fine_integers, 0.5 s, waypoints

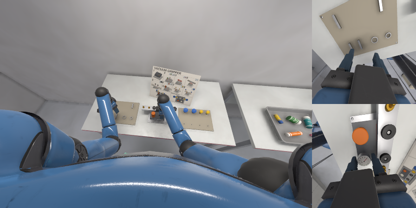R 466 -1 111, 0 0 -100, 100 8 0, 44. L 458 383 143, 0 0 -100, -50 -87 0, 59. Base. Head 6 59. Camera 98 7 894, 51 5 -86, 10 -99 0
46556,-139,11093,-21332,-23027,55,4414,45754,38332,14257,-30326,8095,-13,5889,0,0,0,1026,10325

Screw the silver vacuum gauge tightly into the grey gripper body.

46579,-157,11126,-6035,-30837,-10,4414,45693,38284,14213,-30325,8095,-13,5890,1,4,5,1023,10326
